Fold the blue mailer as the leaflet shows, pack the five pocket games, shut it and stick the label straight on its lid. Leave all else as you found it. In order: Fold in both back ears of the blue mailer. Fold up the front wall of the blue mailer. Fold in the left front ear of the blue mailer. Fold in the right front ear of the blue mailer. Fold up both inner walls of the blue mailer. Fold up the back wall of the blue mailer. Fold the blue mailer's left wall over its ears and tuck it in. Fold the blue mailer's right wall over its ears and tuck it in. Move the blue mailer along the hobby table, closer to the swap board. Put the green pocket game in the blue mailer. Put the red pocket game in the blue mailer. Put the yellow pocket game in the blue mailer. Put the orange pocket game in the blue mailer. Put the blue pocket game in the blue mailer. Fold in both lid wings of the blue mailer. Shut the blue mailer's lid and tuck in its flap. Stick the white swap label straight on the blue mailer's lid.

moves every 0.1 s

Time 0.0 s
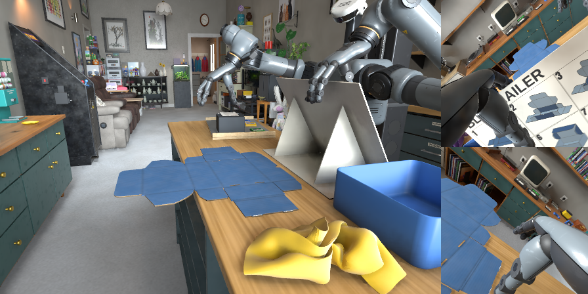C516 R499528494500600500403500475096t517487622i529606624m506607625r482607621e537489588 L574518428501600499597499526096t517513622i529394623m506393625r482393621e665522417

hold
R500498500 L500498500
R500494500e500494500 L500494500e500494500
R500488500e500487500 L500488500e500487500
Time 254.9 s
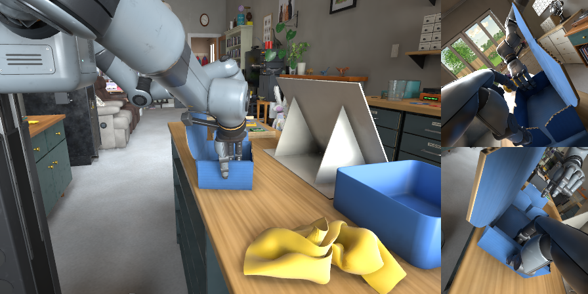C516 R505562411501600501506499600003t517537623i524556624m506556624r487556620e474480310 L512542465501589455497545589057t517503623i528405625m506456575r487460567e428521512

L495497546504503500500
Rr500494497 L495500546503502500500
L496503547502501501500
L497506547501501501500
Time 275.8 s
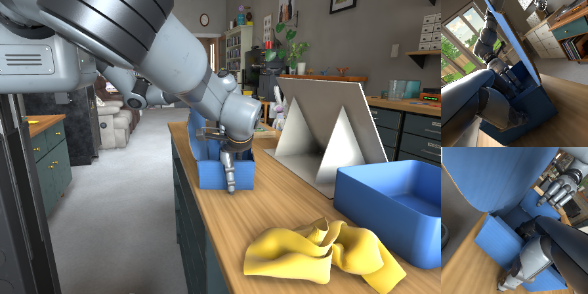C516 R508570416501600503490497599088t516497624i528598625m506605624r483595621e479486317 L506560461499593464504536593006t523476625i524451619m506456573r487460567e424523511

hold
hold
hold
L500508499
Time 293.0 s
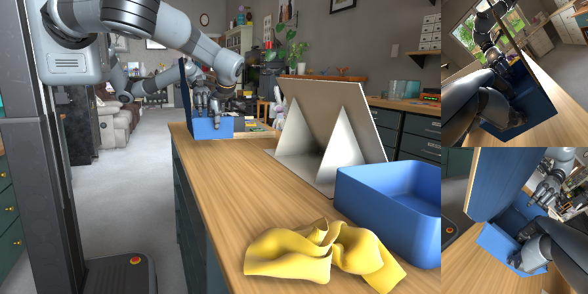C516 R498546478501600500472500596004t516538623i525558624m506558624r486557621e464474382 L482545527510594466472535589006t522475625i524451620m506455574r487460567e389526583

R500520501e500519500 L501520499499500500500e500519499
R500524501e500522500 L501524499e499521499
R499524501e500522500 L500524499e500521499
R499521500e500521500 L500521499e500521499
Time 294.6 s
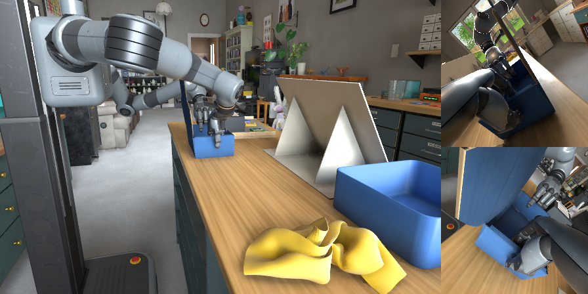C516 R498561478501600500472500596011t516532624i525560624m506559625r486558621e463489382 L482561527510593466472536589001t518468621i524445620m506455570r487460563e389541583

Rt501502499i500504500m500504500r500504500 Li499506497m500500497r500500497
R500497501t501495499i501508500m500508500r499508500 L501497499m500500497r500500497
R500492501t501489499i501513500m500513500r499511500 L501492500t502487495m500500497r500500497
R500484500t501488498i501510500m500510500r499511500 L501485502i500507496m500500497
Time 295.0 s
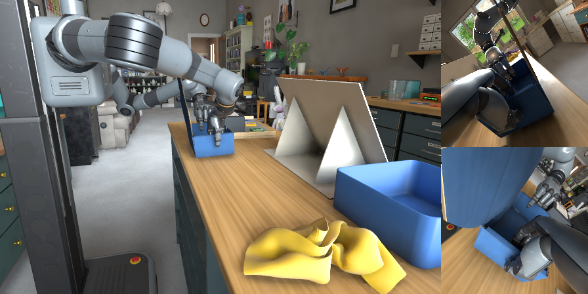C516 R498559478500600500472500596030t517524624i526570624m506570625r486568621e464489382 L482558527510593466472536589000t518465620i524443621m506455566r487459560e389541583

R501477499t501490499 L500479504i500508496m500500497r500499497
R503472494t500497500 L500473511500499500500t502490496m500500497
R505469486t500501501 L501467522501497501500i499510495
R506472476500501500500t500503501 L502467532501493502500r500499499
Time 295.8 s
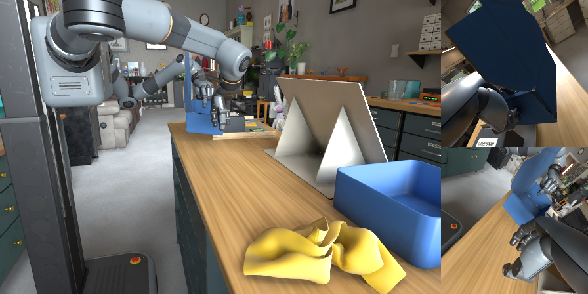C516 R502541459501600501477500597037t517520624i526573624m506573625r485573621e452476372 L484539551512595472450530581000t517464619i525443620m506455563r486457556e387533592

R507494459500504500500 L505493544503483504500
R505496469 L508494545503483504500
R503499487499501501500 L513495550505481503500t502495498
R503500500 L516499552505480504500t501498499i498521491
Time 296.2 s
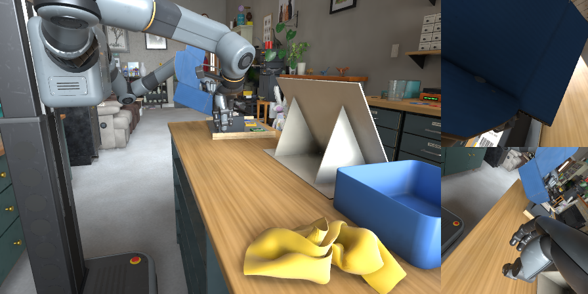C516 R503539445501600501481499598037t517520624i526573624m506573625r485573621e445471369 L486536569510597476430524567000t517459618i525432623m506455563r486457556e385529596

R502500504 L517500554506479504500
L519501555508477503500e502492506
R502501504 L520503552509477503500i498518493
L522504552509477503500t504495498
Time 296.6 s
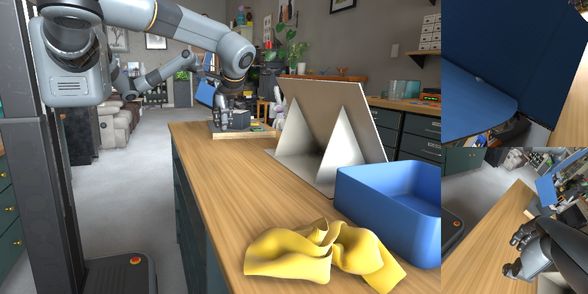C516 R503539446500600500481500598037t517520624i526573624m506573625r485573621e445471369 L492535589508598483413515547000t515463618i525439621m506455563r486457556e387525598

R502501502 L520504546507479503500t504492497i499512495
L520506545507480503500
R502501501 L521510548508479504500
L525515552509478504500
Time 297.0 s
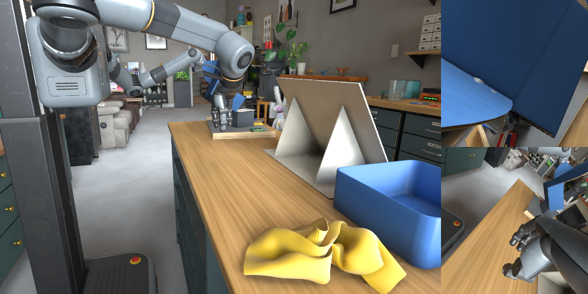C516 R503539445501600501481499598037t517520624i526573624m506573625r485573621e445471369 L499534606505599490403508524000t514464619i525443619m506455563r486457556e393520600

L525521554509478504500
L522522544507480504500t505488490i499509489
L520522536507481504500t504491479i500508479r500499500
L516519524506486503500t503495482i500503484m500499499r500499499
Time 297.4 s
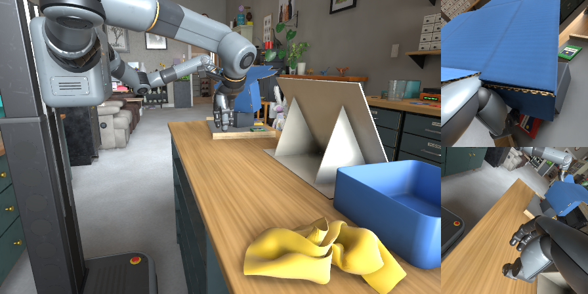C516 R504539446500600500480500598037t517520624i526573624m506573625r485573621e446471369 L508541624500600496400500497000t515464611i525444609m506455563r486457556e402517600

L510514512505493502500t502500489i500497493
R501501502 L505509504t501506497i500495501
R500500501 Lt500508500i500495503
L500503498502500499500t501500502i500502502m500501501r500501501
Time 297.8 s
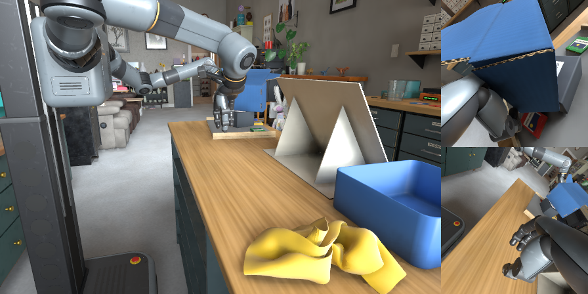C516 R504539447500600500481500598037t517520624i526573624m506573625r485573621e445471369 L510544626499600499400499493007t517469605i525437607m506454562r486456555e404516599

Lt500506503i500496502m500502510r500503509
Lt500510503i501491501
L500501500t500513502i501488501m500500507r500501506
Lm500500505r500500505
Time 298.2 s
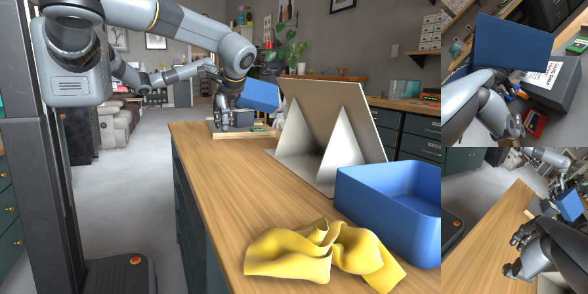C516 R504539446500600500481500598037t517520624i526573624m506573625r485573621e445471369 L510544626500600500400500493020t517479609i526429609m506456572r487459564e404517599

R500500501 L499500501
Lt500504504i500494506m500500508
Lt499512512i501484514m500495524
Lt499524514i502474514m500472543
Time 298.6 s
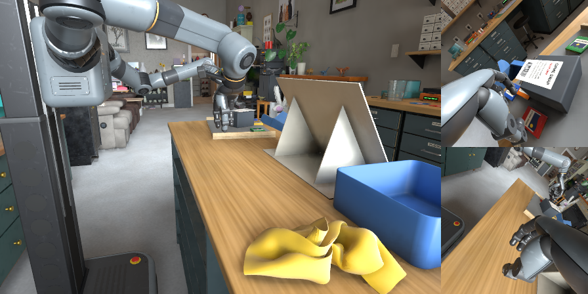C516 R504539446500600500481500598037t517520624i526573624m506573625r485573621e445471369 L510544626500600500400500493036t517488617i527415620m506455590r487459567e403517599

Lt500527509i502477508m500448543
Lm500442525
Li501493499m500465506
Lt500504499m500483499
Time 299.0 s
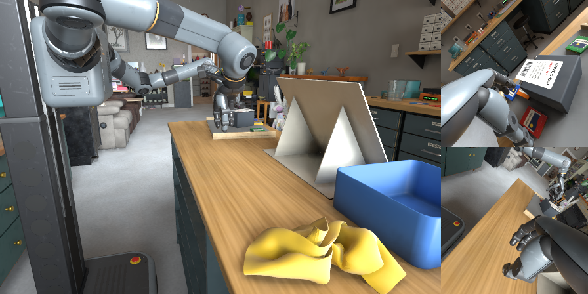C516 R504539446500600500481500598037t517520624i526573624m506573625r485573621e445471369 L510544626500600500400500493096t517511623i529396624m506399625r487459567e404517599

hold
Lm500496500
hold
hold
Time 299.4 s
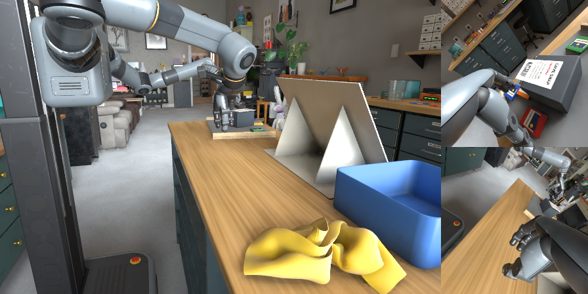C516 R504539446500600500481500598037t517520624i526573624m506573625r485573621e445471369 L510544626500600500400500493096t517513622i529396624m506393625r487459567e404517599

hold
hold
Lt500501500i500496499
Lt500507497i501489495m500495497r500500507
Lt500516491i502482489m500486492r500490529
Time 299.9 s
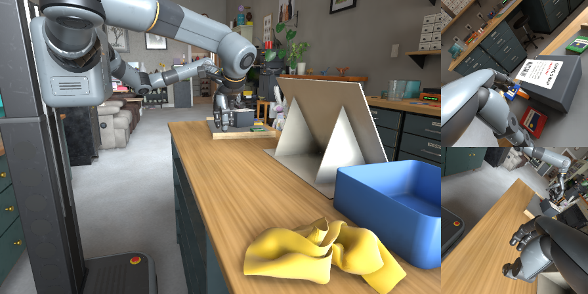C516 R504539446500600500481500598037t517520624i526573624m506573625r485573621e445471369 L510544626500600500400500493096t516516620i530389621m506390623r487460571e403517599

Lt500520488i503477484m500484489r496448547
Lt500518487i502487489m500485488r493420532
Li501492492m500488490r493422506
hold
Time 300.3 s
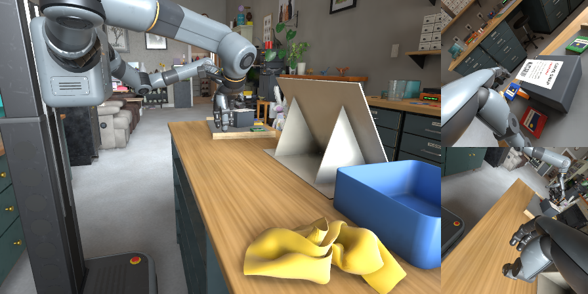C516 R504539446500600500481500598037t517520624i526573624m506573625r485573621e445471369 L510544626500600500400500493096t516536608i532372608m506372609r481379609e404517599

Lr498483492
Lm500498499r499494497
L502500496500504500500
L504499491500511500500r500499499
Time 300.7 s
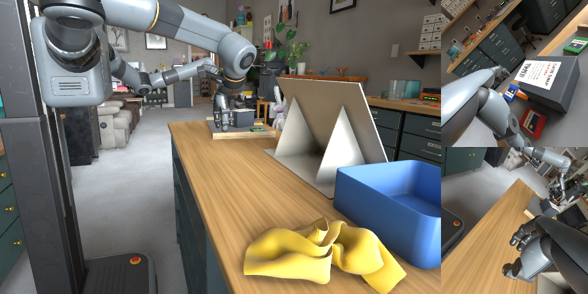C516 R504539446500600500481500598037t517520624i526573624m506573625r485573621e445471369 L510544625500600500400500498096t516537606i532370606m506369608r479369604e404517599

L506499487500515500500
L506499486500517500500
L506499486500517500500
L506499486500516500500
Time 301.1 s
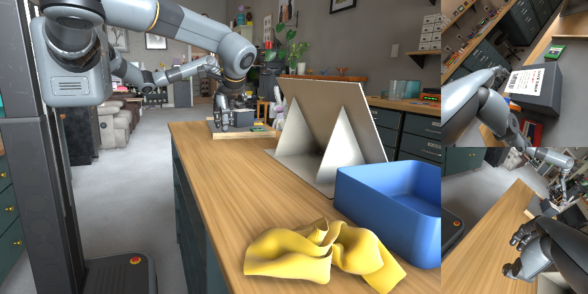C516 R504539446500600500481500598037t517520624i526573624m506573625r485573621e445471369 L513544619500600500403500523096t516537606i532370606m506369608r479369604e408515599

L506499486500516500500
L506499486500517500500
L506500486500517500500
L506499487499516500500
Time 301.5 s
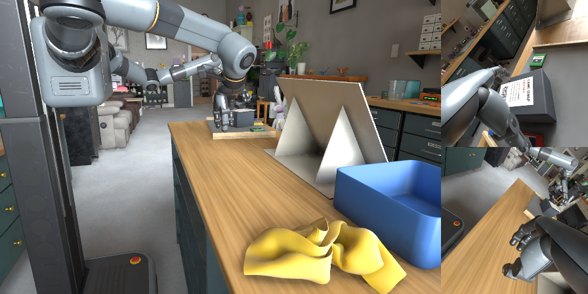C516 R504539446500600500481500598037t517520624i526573624m506573625r485573621e445471369 L516544612500600500412500547096t516537606i532370606m506369608r479369604e414512597

L506499487499516500500
L506500486500517500500
L506500486500516500500
L506500486500516500500
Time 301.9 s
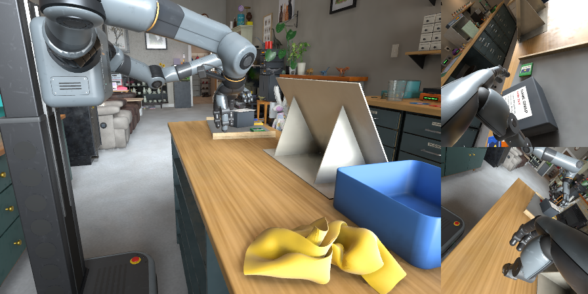C516 R504539446500600500481500598037t517520624i526573624m506573625r485573621e445471369 L518544606500600500426500568096t516537606i532370606m506369608r479369604e421509594

L506504487500516500500
L506509488500515500500
L504509492500510500500
L501504496500504500500
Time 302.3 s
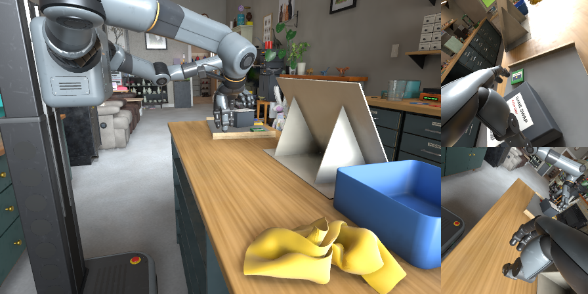C516 R504539446500600500481500598037t517520624i526573624m506573625r485573621e445471369 L521547602499600500441500580096t516537606i532370606m506369608r479369604e428506590

hold
hold
hold
hold
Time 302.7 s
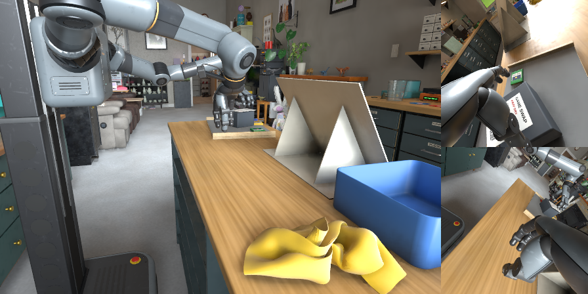C516 R504539446500600500481500598037t517520624i526573624m506573625r485573621e445471369 L520547602499600500441500580096t516537606i532370606m506369608r479369604e428506590

L501508500
L501516500
L501520499
L501519499500501500500
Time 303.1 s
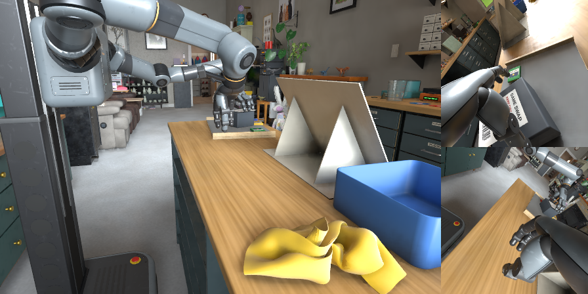C516 R504539446500600500481500598037t517520624i526573624m506573625r485573621e445471369 L521554602499600499441500580096t516537606i532370606m506369608r479369604e429507588

L501519500
L501517500
L501511499
hold
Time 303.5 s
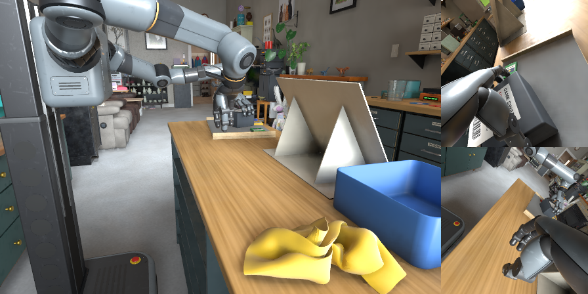C516 R504539446500600500481500598037t517520624i526573624m506573625r485573621e445471369 L521559602499600500441500581096t516537606i532370606m506369608r479369604e431508587

hold
Lt501500500
Li500503503m500503503r500503503
R500500499 Li499505505m500505505r501505505
Lm500506505
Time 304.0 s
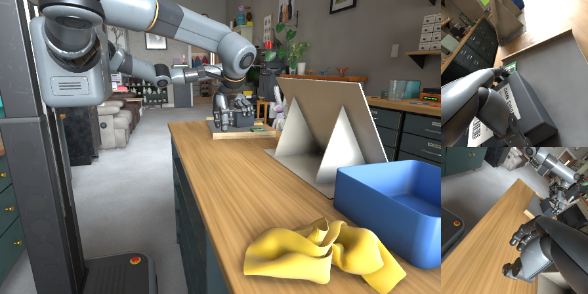C516 R504539446500600500481500598037t517520624i526573624m506573625r485573621e445471369 L521559602499600500441499581096t517537606i531374610m506372611r480373607e431508587

L501502498i499506505m500506505r501505504
Li499506505m500506504r501506504
Li500504503m500506504r501506504
Li500501500m500506504r501505504
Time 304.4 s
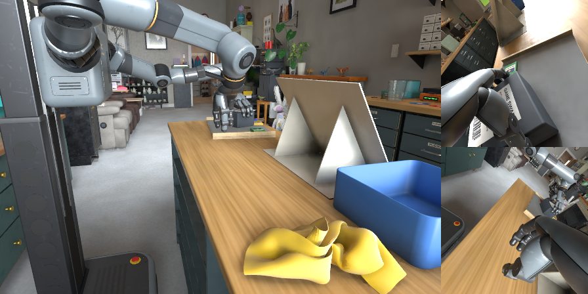C516 R504539446500600500481500598037t517520624i526573624m506573625r485573621e445471369 L521559602499600500441500581096t517537606i531377613m506380616r481379612e431508587

Lm500505504r500504503
Lm500505503r500504503
Lm500505503r500499499
L500503499t499495503i500503502m500502500r500501501
R501500501 L500503500
L500503500500500500500r500502501
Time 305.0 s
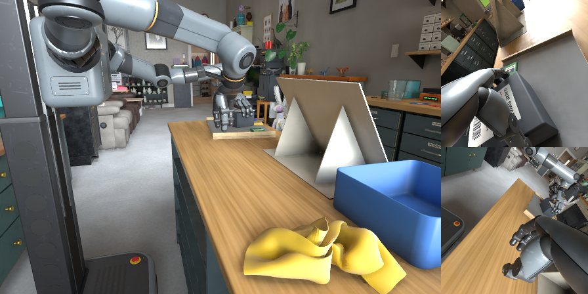C516 R504539446500600500481500598037t517520624i526573624m506573625r485573621e445471369 L521559602499600500441500581096t517537606i531378613m506383619r481380614e431508587

Lt500495504r500503501
hold
hold
Lr500501500
hold
hold
Lt500496502r500499500
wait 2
Lt500493507i499506505m500513505r501512506
Lt500492508r502517506
Li499507505r502517506
Lt499495504m500511502r502517505
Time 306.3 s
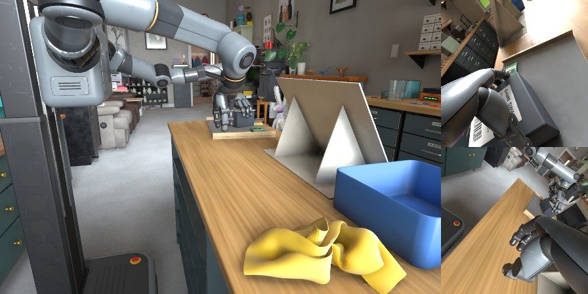C516 R504539446500600500481500598037t517520624i526573624m506573625r485573621e445471369 L521558602500600499442501581096t518533611i531378615m506386621r481386616e431508587

Li499508504r502517505
Lm500511502
Lt497498501
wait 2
L499502501
L499498501
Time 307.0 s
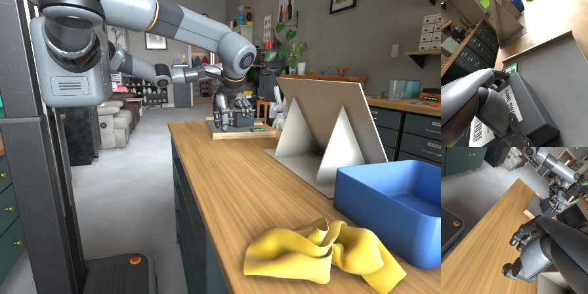C516 R504539446500600500481500598037t517520624i526573624m506573625r485573621e445471369 L521558601500600499442501582096t519532613i531380615m506387621r481387616e431508586

L499495501
L499492501
hold
L498494502
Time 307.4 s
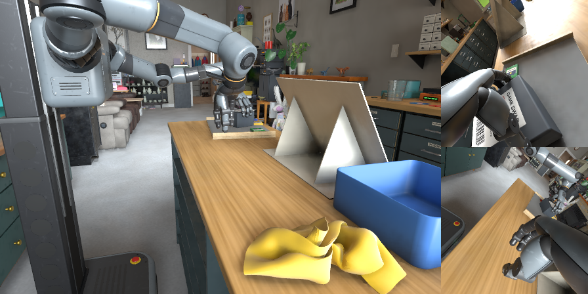C516 R504539446500600500481500598037t517520624i526573624m506573625r485573621e445471369 L522557601499600500442499582096t517531613i530385618m506391622r482392618e431507587

Lt500496502i500502501
Lt501494504r501512502
R499500501 Lt502493505r501513503
L495499501i500503502m500505501r501514503
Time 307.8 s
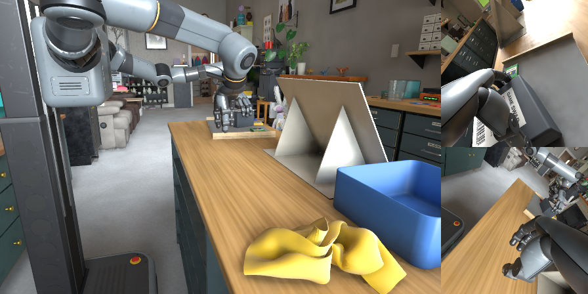C516 R504540446500600500481500598037t517520624i526573624m506573625r485573621e445471369 L522556601498600501442498582096t518528615i530385618m506390622r482390618e431507587

L495500496
R498499500 L494501488499496499500
L492501482499493499500
L490501476499490499500t505494504m500505501
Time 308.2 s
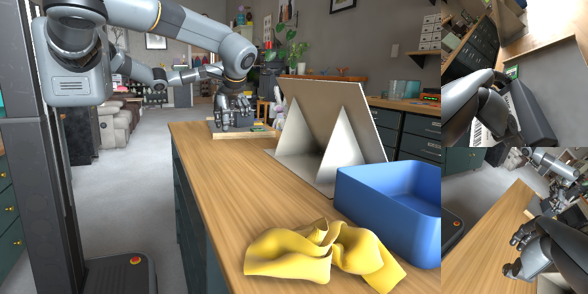C516 R504539447500600500480500598037t517520624i526573624m506573625r485573621e446471369 L520556598499600501437498578096t512530613i530388620m506392623r482393619e426512589

R499499497 L491503470499487499500t508494505i500503502m500503501
R500500497 L494504466498484500500t507493505m500504501r501515503e471523505
R500501497 L496506463497481500500m500504501r501515502
R501501496 L497506462497480499500i500501500r501514502
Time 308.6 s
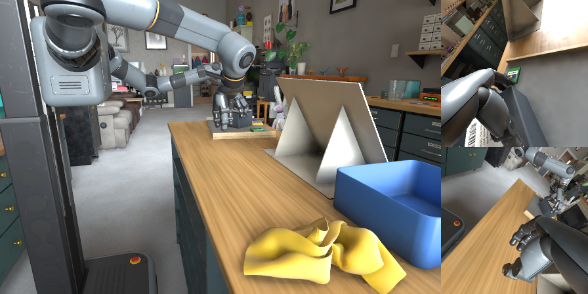C516 R503539447501600500480500598037t517520624i526573624m506573625r485573621e446471370 L516555590499600502423497564096t509532611i529390622m506396624r482397620e415520592

R501501496 L497506463497480499500r501513502
R501501497500501500500 L498506464497480498500
L498506466497479498500
L499507468498479499500
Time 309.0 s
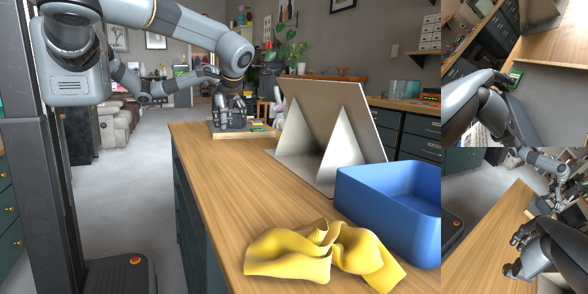C516 R503539447501600500481500598037t517520624i526573624m506573625r485573621e445470369 L514555580499600502408498540096t509532611i529391621m506398624r483401621e408526591

R503502499 L499508470498479499500
L498507476499479498500
R501500501500499500500 L495500485499480498500r501507500
R499498504 L493499491499481499500r501508500
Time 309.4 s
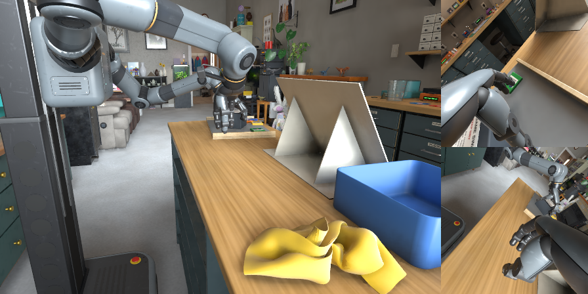C516 R504540445500600500481500598037t517520624i526573624m506573625r485573621e445471369 L514556568499600500401499511096t518524618i529391621m506398624r484410622e406533586

R500498504 L495500493500482500500r501510500
R501500502 L497501493500483500500r501511500
L498501495500485500500r501509499
L499500497500491500500r501508499
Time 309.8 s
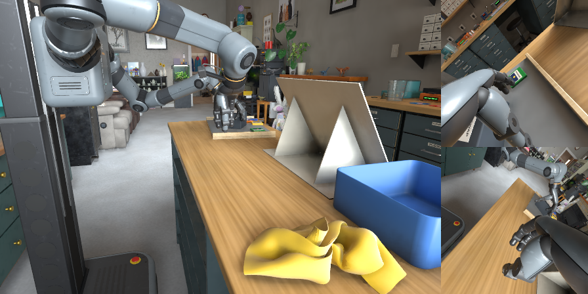C516 R504539447500600500481500598037t517520624i526573624m506573625r485573621e446471369 L512556565500600499401500484096t518524618i529391621m506398624r485422621e405536583

R499500500 L500499498
R499500498 L501500498
hold
L501498498t499487505i500502501m500503500r498478500
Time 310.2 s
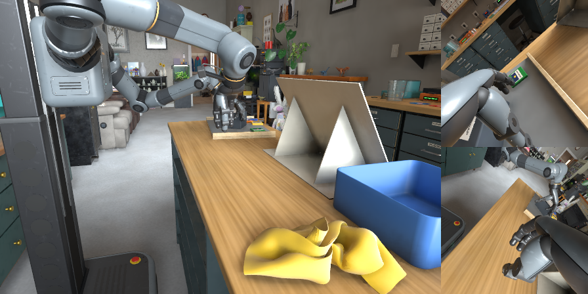C516 R504539446500600500481500598037t517520624i526573624m506573625r485573621e445471369 L512556565500600500401500483096t518523618i529391621m506398624r485426621e405537582

L501489497t499482506i499507503m500506500r498478500
L501479498500501500500t499481505i499511503
L502471509499503500500t499489502i499510502m500504500
L503468523497505500500t499495500i499508500
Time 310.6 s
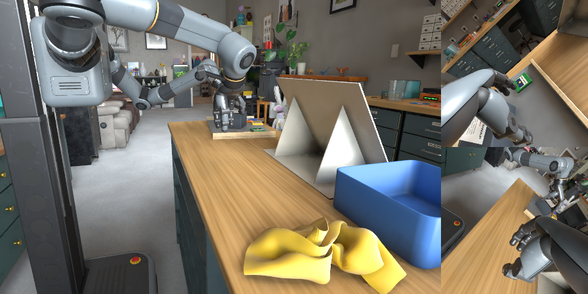C516 R504539446500600500481500598037t517520624i526573624m506573625r485573621e445471369 L513547567500600499401500486084t517503624i528402625m506404624r483405621e408534583

L505478537495508501500t500497501i500502501m500502501
L508489547493510500500t500489501i500505501m500503500
L509496552492511500500t500499500i500501500m500499500
L509498552492511500500t500502499m500499499
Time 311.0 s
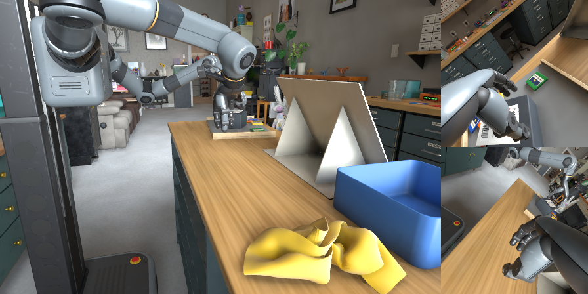C516 R504539446500600500481500598037t517520624i526573624m506573625r485573621e445471369 L516542587498599488400498502076t517498624i528406625m506405624r483405621e410527589

L508500551492511500500m500498500
R500500500 L509501550493511499500
L509506547494510499500
L507510542494509500500
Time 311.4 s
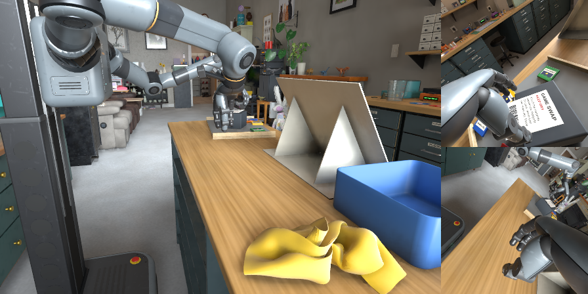C516 R504539446501600500481500598037t517520624i526573624m506573625r485573621e445471369 L520544608495597478402499518081t517502623i528405625m506404624r483405621e418517592

L504508526
L501503508500501499500
L499500500
hold
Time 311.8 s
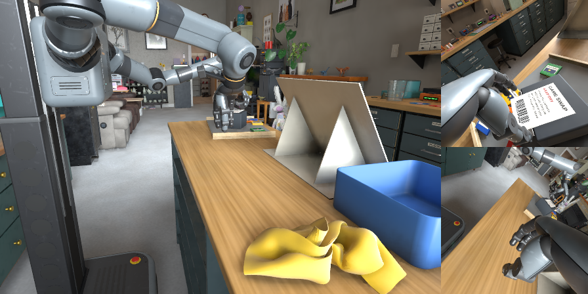C516 R504539446500600500481500598037t517520624i526573624m506573625r485573621e445471369 L521545612495597476402500521081t517502623i528405625m506404624r483405621e422512591

hold
hold
L501505506497500501500
L502509510494501501500
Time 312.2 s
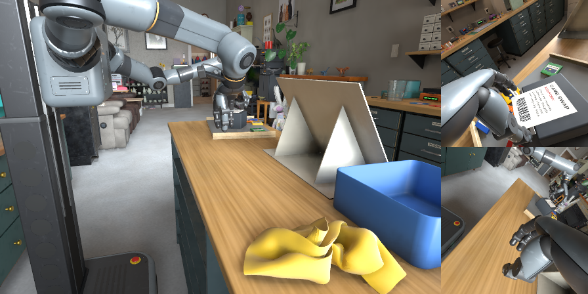C516 R504539446500600500481500598037t517520624i526573624m506573625r485573621e445471369 L521547613494596473402500521081t517502623i528405625m506404624r483405621e423511591

L502516507494501501500
L501522503495500501500
L500524500497500501500
L499522498498500501500
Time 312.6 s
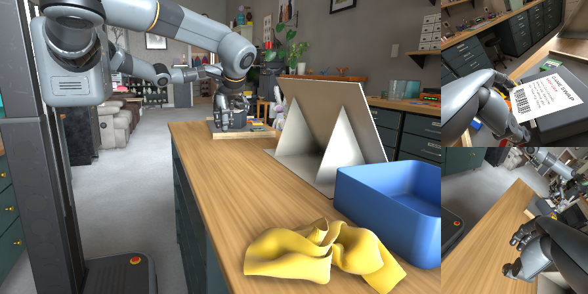C516 R504539446500600500481500598037t517520624i526573624m506573625r485573621e445471369 L521556614492594467402500522082t517502623i528404624m506404624r483405621e429507588

L498516494
L497509491
L496504491i500502501
L495501491
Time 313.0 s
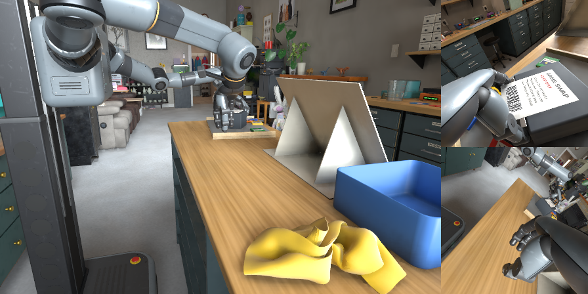C516 R504539447500600500481500598037t517520624i526573624m506573625r485573621e445471369 L520559611492594467402500522082t515502623i528403624m506404624r483405621e427512588

L493500488500498500500
L491500484500495500500i500505501
L488501478500494500500t505501501
R498499496 L487501473500494500500i499507501
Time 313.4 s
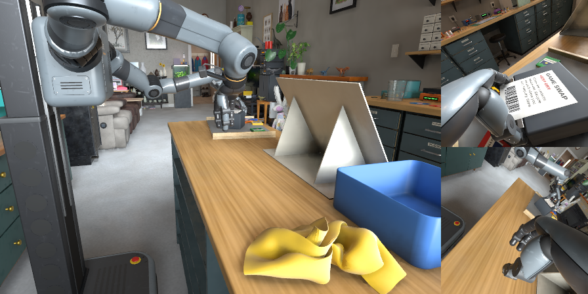C516 R504539447500600500480500598037t517520624i526573624m506573625r485573621e446471369 L517560607495594466401499512083t512503623i528403624m506404624r483405621e418520590

L489500471500493500500t508500501
L491500473500492499500t508498501
R500500498 L495500479t509496501i500504501
hold
